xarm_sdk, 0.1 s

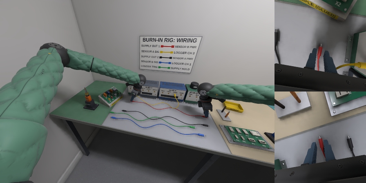R 738 -350 33, -3 -34 -94, -100 8 0, 21. L 787 220 34, 3 35 -94, 100 -9 0, 21. Base. Camera 150 19 542, 82 20 -54, 24 -97 0
right.set_servo_cartesian([737.7, -350.1, 32.9, 180.0, -19.8, -94.8])
right.set_gripper_position(159)
left.set_servo_cartesian([787.4, 220.3, 33.6, -179.8, -20.3, 84.7])
left.set_gripper_position(159)
base.move(0.0, 0.0, 0.0)

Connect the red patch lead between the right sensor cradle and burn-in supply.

right.set_servo_cartesian([737.8, -349.3, 18.0, 180.0, -19.8, -95.0])
left.set_servo_cartesian([788.1, 220.9, 17.4, -179.9, -19.9, 85.2])
base.move(0.1, 0.0, 0.0)
